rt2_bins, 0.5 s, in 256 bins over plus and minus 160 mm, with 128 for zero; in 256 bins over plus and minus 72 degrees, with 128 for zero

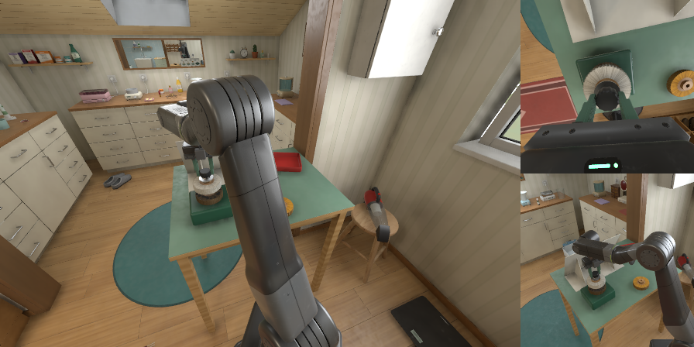R 412 420 204, 0 0 -100, 53 -85 0, 40. Base. Camera -86 31 613, 78 26 -57, 32 -95 0

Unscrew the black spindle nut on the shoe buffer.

0 128 128 128 128 128 142 135 128 128 128
